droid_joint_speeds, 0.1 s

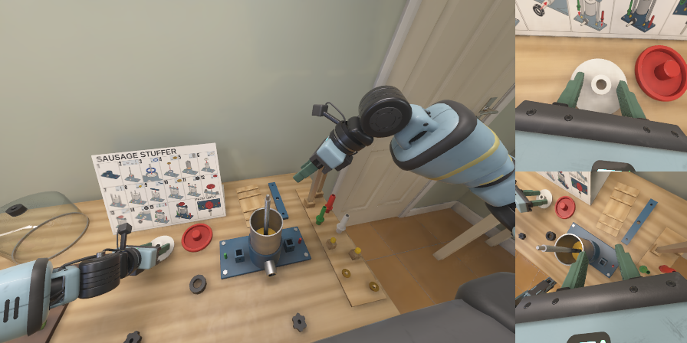R joints 95 57 -55 118 88 -81 14, 490 -204 1073, 32 42 -85, 71 -70 -8, 44. L joints 97 56 -114 111 17 -41 82, 527 258 788, 64 -17 -75, -25 -97 0, 54. Torso joints 440. Base. Head -12 40. Camera 178 -17 1362, 75 -16 -64, -21 -98 0

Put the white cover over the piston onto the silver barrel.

[0.21, -0.14, -0.12, -0.66, -0.26, -0.45, 0.48, 0.60, 0.00, 0.00, 0.00, 0.00, 0.00, -0.01, 0.00, 0.51, -0.001, 0.000, 0.000, 0.00, 0.00, 0.00]
